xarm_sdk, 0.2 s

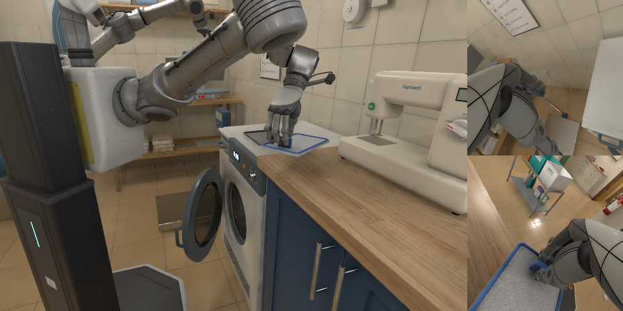R 232 -555 1000, 0 0 -100, -98 21 0, 4, tips 17 41 135, 25 62 136, 6 61 135, -11 74 131. L 698 -40 1223, 0 0 -100, -100 0 0, 104, tips 9 10 133, 25 -112 135, 6 -113 135, -11 -113 131. Camera -444 -735 1211, 83 42 -35, 45 -89 0
right.set_servo_cartesian([232.4, -555.5, 999.6, 179.8, -0.2, -101.8])
right.set_gripper_position(36)
right.move_thumb(16.9, 41.0, 135.0)
right.move_index(24.9, 61.8, 135.6)
right.move_middle(6.3, 61.4, 135.3)
right.move_ring(-11.2, 74.4, 131.4)
left.set_servo_cartesian([698.1, -40.0, 1222.8, 179.9, 0.1, -90.0])
left.set_gripper_position(850)
left.move_thumb(8.8, 9.9, 133.1)
left.move_index(24.9, -112.5, 134.8)
left.move_middle(6.5, -112.5, 135.3)
left.move_ring(-11.4, -113.2, 131.3)

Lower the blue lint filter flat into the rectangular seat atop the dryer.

right.set_servo_cartesian([238.7, -552.4, 999.3, 180.0, -0.3, -102.3])
right.set_gripper_position(0)
right.move_thumb(21.8, 66.3, 125.1)
right.move_index(23.1, 50.4, 131.3)
right.move_middle(5.8, 51.1, 130.5)
left.set_servo_cartesian([698.2, -40.1, 1222.7, 179.9, 0.1, -90.0])
